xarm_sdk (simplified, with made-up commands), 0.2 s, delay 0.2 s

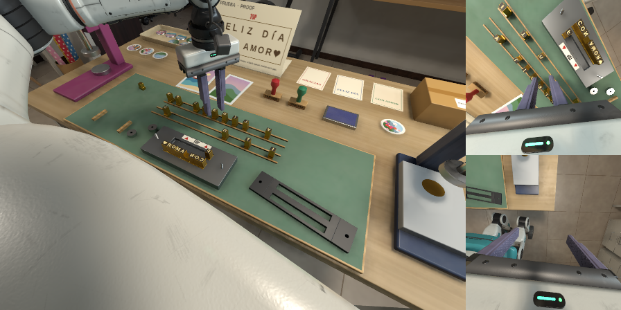R 270 -336 1039, 0 0 -100, 0 -100 0, 128. L 445 326 840, 0 0 -100, -92 39 0, 30. Base. Head 35 53. Camera 131 43 1178, 49 35 -80, 58 -82 0
right.set_servo_cartesian([270.1, -336.2, 1039.1, -180.0, 0.0, 0.0])
right.set_gripper_position(850)
left.set_servo_cartesian([444.5, 326.1, 839.6, -180.0, 0.1, -112.7])
left.set_gripper_position(199)
base.move(0.0, 0.0, 0.0)
head.move(35.1, 53.0)

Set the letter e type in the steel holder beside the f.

right.set_servo_cartesian([270.2, -336.2, 1039.1, -180.0, 0.0, 0.0])
left.set_servo_cartesian([469.7, 340.9, 827.8, -179.9, 0.2, -83.9])
base.move(-0.1, 0.0, 0.0)
